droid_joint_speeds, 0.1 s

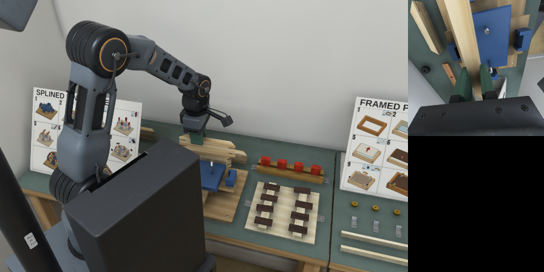R joints 89 16 117 0 46 68, 70 -393 193, 0 -1 -100, -39 92 -1, 17. Torso joints 572. Base. Camera -544 239 882, 54 -58 -61, -75 -66 -4

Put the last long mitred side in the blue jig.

[0.06, -0.53, 0.73, 0.00, -0.20, -0.06, 1.00, -0.001, 0.000, 0.000, 0.00]
